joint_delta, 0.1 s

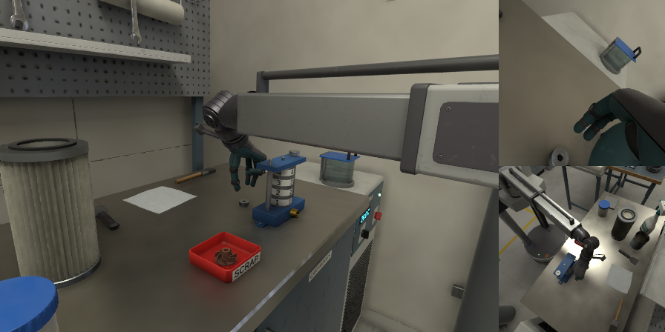R joints 8 88 285 -36 -81 81, 832 -210 66, 0 1 -100, 9 -100 -1, 40, tips 15 20 122, 24 75 123, 6 76 123, -8 32 78, -18 32 70. Torso joints 695. Base. Camera 330 340 319, 64 -72 -26, -74 -67 4

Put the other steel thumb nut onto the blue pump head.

R501484501498513509501i500501500m500500500r500499499l500500500 B500500500
